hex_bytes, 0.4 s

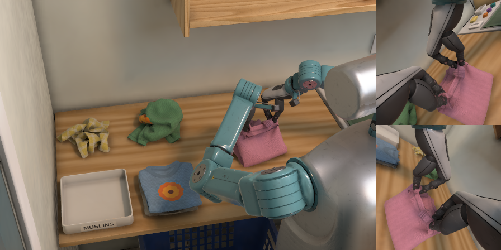R 280 1116 1381, 3 100 -2, -79 4 61, 1, tips 16 34 125, 21 49 125, 7 51 126. L 192 1115 1340, 0 100 -3, -2 -3 -100, 1, tips 16 -34 125, 21 -49 125, 7 -50 125. Base. Camera 1234, 1 64 77, 100 -1 0

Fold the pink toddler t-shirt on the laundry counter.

70AA0496591D806823FFF8008008008008008008008008006F960796E6F07F3805FFF800800800800800800800800800800800800
